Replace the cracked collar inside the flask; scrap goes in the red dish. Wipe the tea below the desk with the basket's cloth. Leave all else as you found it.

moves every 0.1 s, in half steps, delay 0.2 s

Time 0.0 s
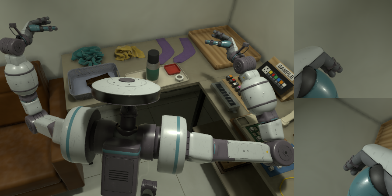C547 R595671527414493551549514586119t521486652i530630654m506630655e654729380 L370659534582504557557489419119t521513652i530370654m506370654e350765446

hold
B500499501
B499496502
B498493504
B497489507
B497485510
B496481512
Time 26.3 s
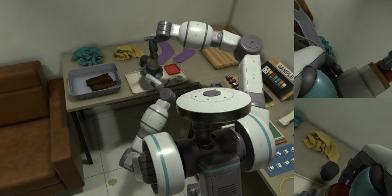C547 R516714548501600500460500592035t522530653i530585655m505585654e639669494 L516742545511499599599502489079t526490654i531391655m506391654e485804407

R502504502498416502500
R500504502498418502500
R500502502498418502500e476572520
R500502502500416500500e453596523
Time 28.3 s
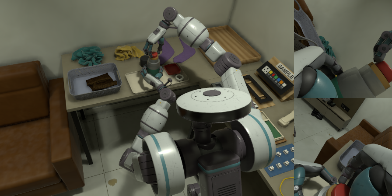C547 R517714548499600500414499448040t521527653i530587655m505587654e618698501 L516742545512499599599502488079t526490654i531391655m506391654e485804407

R500500504500596502500t501493500i500507499m500507500e619432483
R502498504500592504500t501497500i500503499m500503500e599426478
R498502504500586504500t500501500
R498504504500582502500i500499500
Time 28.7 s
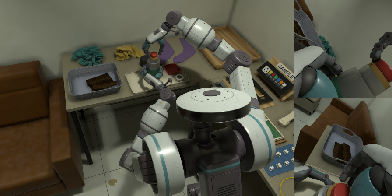C547 R517714548501600500400501509055t521519653i530595654m505595654e637688498 L516742545512499599599502489078t526490654i531391655m506391654e485804407

R500502504500582502500e528450485
R499500506502582502500
R497500506502584502500e490464495
R498502504500586500500
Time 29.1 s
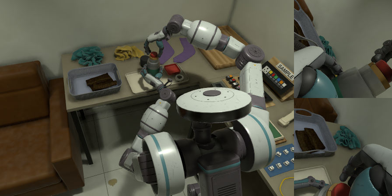C547 R517714548500600499423501564053t521521653i530594654m505595654e643678495 L516742545512499599599502488078t526490654i531391655m506391654e485804407

R497502506500590500500
R497500506502598498500e434450499
R499502506502606498500
R499500506500612498500e396458499
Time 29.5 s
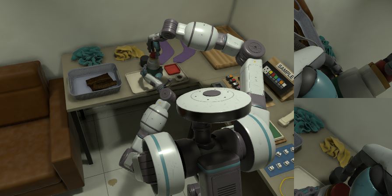C547 R516715549499600499478501598053t521521653i530594654m505595654e635671495 L516742545511499599599502489078t526490654i531391655m506391654e485804407

R501502506500614498500t500503500i500498500m501497500
R499500506500614496500t500506500i500494500m501493500e372472492
R500502504501590494500t500509500i500491500m500495500
R498500504500546496500t500499500i500496500m500495500e442490494
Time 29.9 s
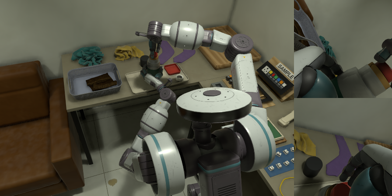C547 R517715549498600499556502583047t521524653i530592654m506592654e613665495 L516742545511499599599502489078t526490654i531391655m506391654e485804407

R502502504i500496500m500496500
R504500504500502498500t501507499i500496499m500498499
R500502502500476498500t502527494i499485496m500494498
R498502504500432498500t504543486i499475492m500489496e568494501
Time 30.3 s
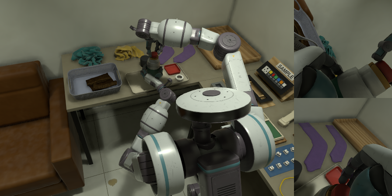C547 R517714549499600500571501570042t521524653i530586654m506586654e606664494 L516742545511499599599502489078t526490654i531391655m506391654e485804407

R500502504500400500500t505544484i499471490m500487496
R502502502500388502500t505542485e619512501
R502502502500388502500t504539487i500474492m501489497
R500502502500390502500t503534490i500478494m501491497
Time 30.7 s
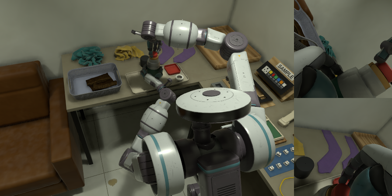C547 R516714549500600500518500598035t521529653i529585654m505584653e623664494 L516742545512499599599502488078t526490654i531391655m506391654e485804407

R500502502500396502500t502528492i500482495m501493497e584548501
R502502504500406504500t502521495i500486496m501495498
R502502502500412504500t501516497i500489498m500497499e548544501
R502502504500416502500t501513497i499491498
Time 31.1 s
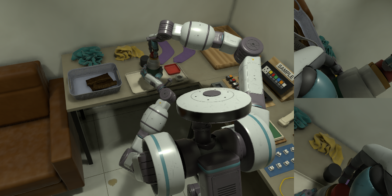C547 R516714548501600500453501588036t521529653i530585654m506585654e640673495 L516742545512499599599502488078t526490654i531391655m506391654e485804407

R500502504500418502500t501513498i499490498
R500504504498418502500t500515497i499488497
R500502504498416502500t501518496i500486497m501495499e470572517
R500502504498414500500t501519496e439596522
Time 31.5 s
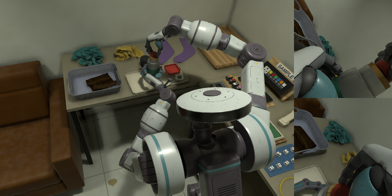C547 R516714548500600501411500545037t522528653i530586654m505585654e642683496 L516742545512499599599502488078t526490654i531391655m506392654e485804407

R500504502498412500500e415592521
R500504502498406500500t500517496i499487497
R500504502498406500500t500513498i499491498m500497499
R500504502498434498500t500504499i500497499m500499499
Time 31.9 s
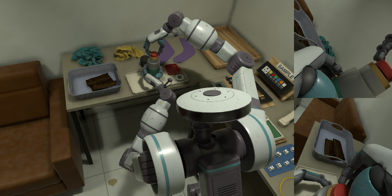C547 R517714548499600501401499484036t521529653i530585655m506585654e627699500 L516742545511499599599502489078t526490654i531391655m506392654e485804407

R500504502498478498500t501500500i501500500m500501500
R500504504498536498500t501500500i500501500e540496498
R498504504500582498500t501500500i500501500m500501500e597466492
R500502504500596500500t501500500i500502500m500501500e617430482
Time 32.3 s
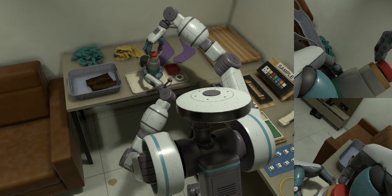C547 R517714548500600500409500459040t521526653i530586655m506586654e621698501 L516742545512499599599502488078t526490654i531391655m506392654e485804407

R500498502500592504500t501498500i500503500m500503500e599426478
R498502502500586504500t500494500i500507500m500507500
R498504504500584502500t500495500i500507500
R497502506500582502500i500504500m500504500e528452485
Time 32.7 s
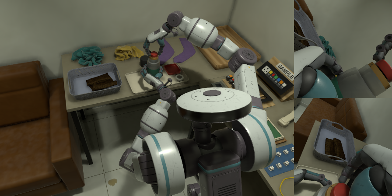C547 R517714548501600499403501524046t522524653i530591655m506590654e640685497 L516742545512499599599502488078t526490654i531391655m506392654e485804407

R498500504502582502500
R498500504502584502500
R498502504502584500500
R497502506500590500500
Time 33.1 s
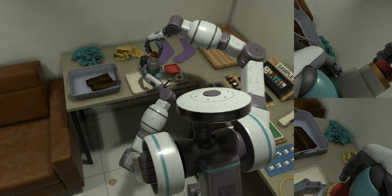C547 R516714548500600499428500570053t521521653i530595655m506594654e642676495 L516742545512499599599502488078t526490654i531391655m506391654e485804407

R497500506500598500500
R497502506500606498500
R499502506500612496500e391464500
R499502506500614496500t500505500i499496500m500497500
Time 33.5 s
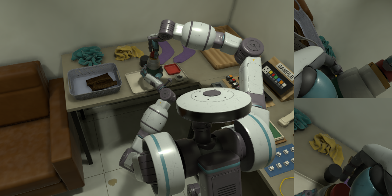C547 R516714549498600499487501599053t521521653i530595655m506594654e630669495 L516742545511499599599502489078t526490654i531391655m506391654e485804407

R500500504500614496500t500506500i499493500m500495500e375462489
R500502502500590496500t500506500i500495500e399460483
R500498502502546496500t500499500i500494500m500495500
Rt500499500i500495500m500495500
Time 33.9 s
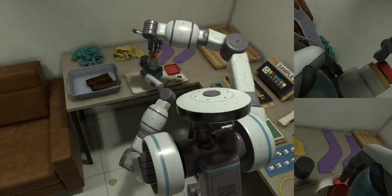C547 R516714549498600499567502574044t521525653i530589655m506590654e608662493 L516742545512499599599502488078t526490654i531391655m506392654e485804407

R504502504500502498500t500501500i500499500m500501500
R498504504498476498500t501519496i500490497m500497498
R496504504500432500500t503536490i500480494m500491497e568494501
R500502502500398500500t504542485i500473491m500487496e606514507
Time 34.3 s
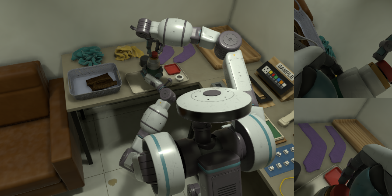C547 R516714549500600500567500574039t522527653i530586654m506587654e607661493 L516742545512499599599502488078t526490654i531391655m506392654e485804407

R502500502500386502500t505539487i499475492m501490497
R500500504500388502500t504537488m501489497
R500500502500392502500t503533491i499478494m501491498e602542501
R500502500500398502500t503527493i500483495m500493498
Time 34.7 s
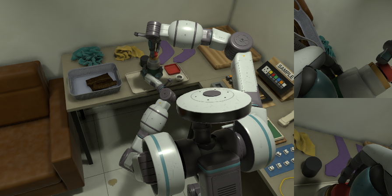C547 R516714549501600500507500600035t521529653i530585654m506585653e629666494 L516742545512499599599502488078t526490654i531391655m506392654e485804407

R502502502500406504500t502522495i499486497m500495499e568544499
R502502502500412504500t502516497i499489498m500496499
R500502502500416502500t501512498i499492498m500498499
R500502504498418502500t500510498i500492498
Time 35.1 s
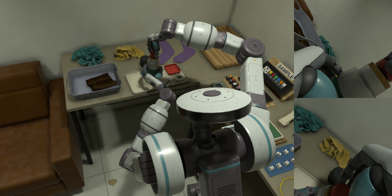C547 R516713548501600501434500575036t522529653i530586655m506585654e642674495 L516742545512499599599502488078t526490654i531391655m506391654e485804407

R500502504498418502500t500509498
R500502502498414502500t500511498i500490498e470572517
R500502502498410502500t501516497i499488497m501496499e437594523
R500504502498408500500t501518496i499486497m501495499e413592521
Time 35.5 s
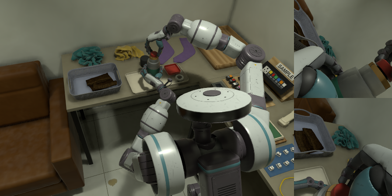C547 R516713548500600501405500532037t522528653i530586655m505585654e640687497 L516742545512499599599502488078t526490654i531391655m506392654e485804407

R500504502498402500500
R500504500498408500500
R500504502498442498500t501517496i500487496
R500504502498478498500t501516497i500488497
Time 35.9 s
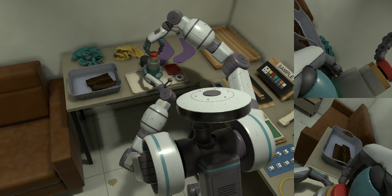C547 R517713548499600500406499465036t522528653i530585655m506585654e622699501 L516742545511499599599502489078t526490654i531391655m506392654e485804407

Rt501516497i499489497m500496499
hold
R498504502t501511498i500492498m500497499
R498504502500498500500t501503500i500498500m500499500
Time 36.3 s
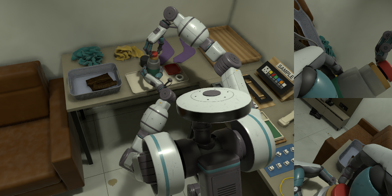C547 R517713548499600500414499450037t521528653i530585655m506585654e618698501 L516742545512499599599502489078t526490654i531391655m506392654e485804407

R498504504500506500500t501500500i501500500m501500500
R498504504500546500500t500499500i500501500m500501500e552496500
R496502504500584500500i500501500m500502500e604460491
R500500504500594502500i500502500e615424482
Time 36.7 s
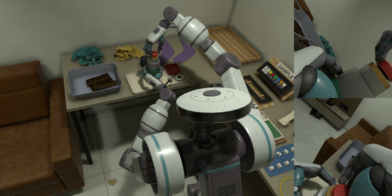C547 R516713548500600500408500461040t521525653i531586655m506586654e622698501 L516742545512499599599502488078t526490654i531391655m506392654e485804407

R500500502500590502500t501498500i500504500m500504500
R498502504500586504500t501494500i500508500m500507500e566446481
R498504504500584504500t501495500i500506500
R500500504502582502500t500498500m500504500
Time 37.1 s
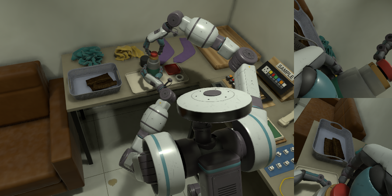C547 R516714548501600499403501526048t521523653i530591655m506590654e640685497 L516742545512499599599502488078t526490654i531391655m506392654e485803407

R500502504502582502500
R497500506500584502500t500501500i499500500
R497500506500584500500
R497500506500590498500
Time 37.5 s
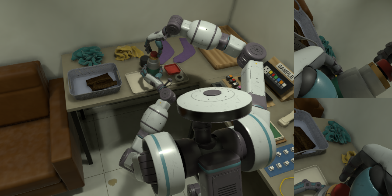C547 R516713549499600499435501576053t522521653i530594655m506594654e642676495 L516742545512499599599502488078t526490654i531391655m506391654e485803407

R499502506502598498500
R500502504502606498500e414456499
R500502504500612498500t500501500i500499500
R499500506500614498500t500504500i500496500m500497500e380470497
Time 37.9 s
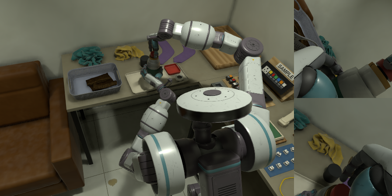C547 R516714549499600499489501599053t522521653i529594655m506594654e629668495 L516742545512499599599502488078t526490654i531391655m506391654e485804407

R499500506500614496500t500505500i500494500m500493500e372468490
R500500504500586496500t500505500i500494500m500495500e397464485
R500500502500542496500t499500500i500494500m500495500
Rt500501500i500499500m500500501
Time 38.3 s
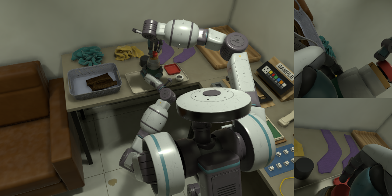C547 R516714550498600500564502577044t522525653i529590655m506590654e607662493 L516742545512499599599502488078t526490654i531391655m506392654e485804407

Rt501515497i500491498m500496499
R498504504500472498500t503532491i500481494m500491496
R496502504500428498500t504542486i500475492m500487496e570494501
R500502502500396500500t504536488i500477492m501490497
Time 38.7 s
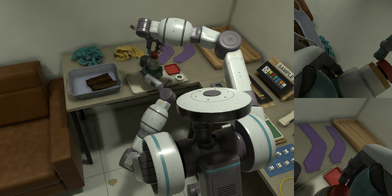C547 R516713549500600500566500575037t521528653i530585654m506585653e607661493 L516742545512499599599502488078t526490654i531391655m506392654e485804407

R502502502500386502500t504535489i500477493m501490497
R500502502500388502500t503531491i499480494m501491497
R500502502500392502500t503527493i499483496m500493498
R500502502500398502500t502521495i499487497m500495499e584548501
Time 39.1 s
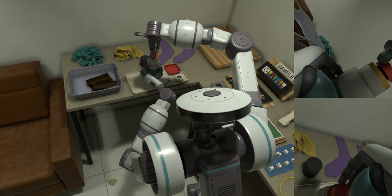C547 R516713549501600500505500600036t521529653i531585654m506585654e629665494 L516742545512499599599502488078t526490654i531391655m506391654e485804407

R500502502500406504500t502517496i500489497m500496499
R500502502500412504500t501514497i500490498
R500502504500416502500t501513498m500497499e528550505
R500502504500418502500t501514497m500496499
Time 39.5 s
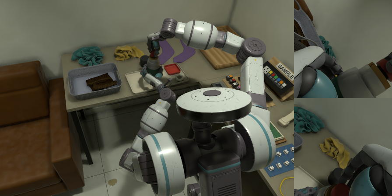C547 R516713548501600500433500574037t522528653i530586654m506585654e642675495 L516742545512499599599502488078t526490654i531391655m506391654e485804407

R500502502498418502500t501516497i499489498
R500502502498414502500e464578520
R500502502498410500500i500489497e431598525
R500504504498406500500t501515497i500489497e409588520
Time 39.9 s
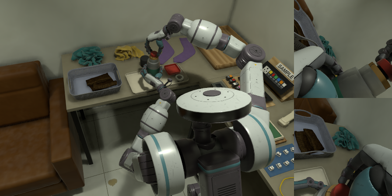C547 R516713548500600501405500530037t522528653i530586655m506585654e640687497 L516742545512499599599502488078t526490654i531391655m506391654e485804407

R500504502498402500500
R500504502498410500500t500509498i500493498m500498499
R498504502498444498500t500502500i500498500m500499500
R498504502498490498500t500499500i500501500m500501500
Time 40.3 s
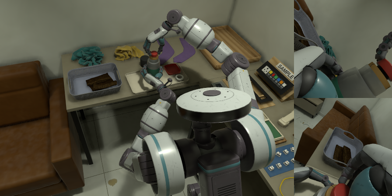C547 R517713548499600500407499463037t522528653i530585655m506585654e621698501 L516742545511499599599502489078t526490654i531391655m506391654e485804407

R500504502500548498500e557492498
R498502504500586498500i500501500m500502500e606456489
R500500504500596502500t501500500i500502500m500502500e613424482
R500500502500590504500t501497500i500504500m500504500
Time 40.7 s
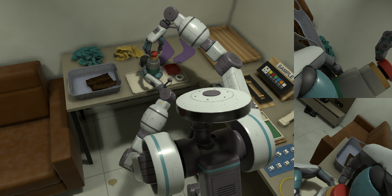C547 R516713548501600500402501479041t521525653i530587655m505587654e628694500 L516742545512499599599502488078t526490654i531391655m506391654e485804407

R498502502500586504500t500494500i500509500m500507500e562450483
R498504504500582502500t500496500i500506500
R497500506502582502500
R498500504502582502500e509448487
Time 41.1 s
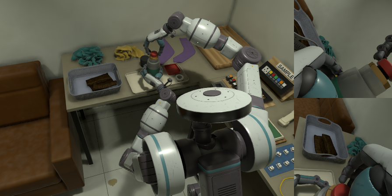C547 R516713548500600499406501534051t522521653i530594655m505592654e642682496 L516742545512499599599502488078t526490654i531391655m506392654e485804407

R498500504502584500500e491460493
R498500504500586500500
R497502506500592500500e452460499
R499502506500600498500
